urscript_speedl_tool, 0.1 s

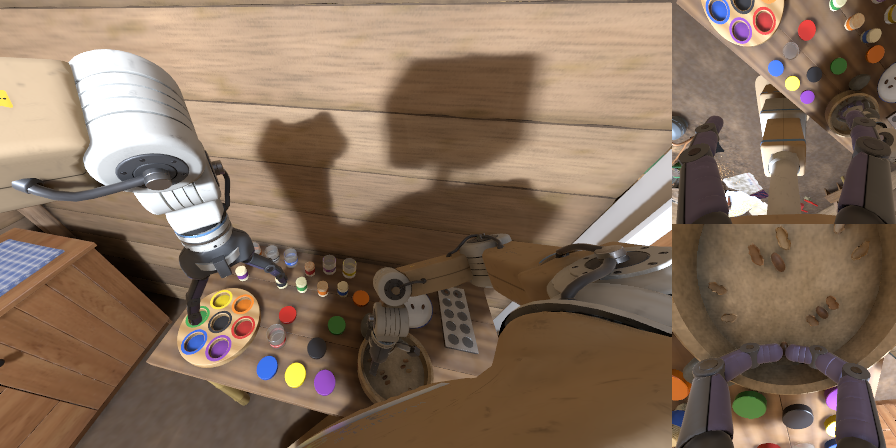R 114 703 217, 0 100 0, -38 0 -92, 2, tips 0 -10 130, 0 9 131. L -164 355 205, 0 100 0, 85 0 53, 126, tips 0 75 146, 0 -74 147. Base. Head -32 42. Camera 745, 0 67 74, 100 0 0

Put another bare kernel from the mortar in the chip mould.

speedl(in_tool([0.000, -0.004, -0.015, 0.00, 0.00, 0.00]), a=5) # right
rq_move(255) # right
set_thumb([0.000, 0.000, 0.000]) # right
set_index([0.000, 0.000, 0.000]) # right
speedl(in_tool([0.000, 0.000, 0.000, 0.00, 0.00, 0.00]), a=5) # left
rq_move(0) # left
set_thumb([0.000, 0.000, 0.000]) # left
set_index([0.000, 0.000, 0.000]) # left
set_base([0.000, 0.000, 0.00])
set_head([0.00, 0.00])
